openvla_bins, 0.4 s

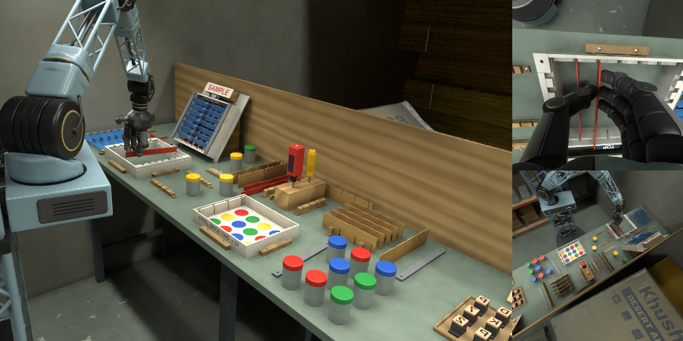R -484 -82 1743, -15 91 39, -64 -39 66, 0, tips 0 -11 176, 30 11 178, 0 11 178, -30 11 178. Base. Camera 672, 6 -93 -37

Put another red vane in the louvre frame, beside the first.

126 141 132 131 130 124 0 128 128 128 128 128 128 128 128 128 128 128 128 128 128 128
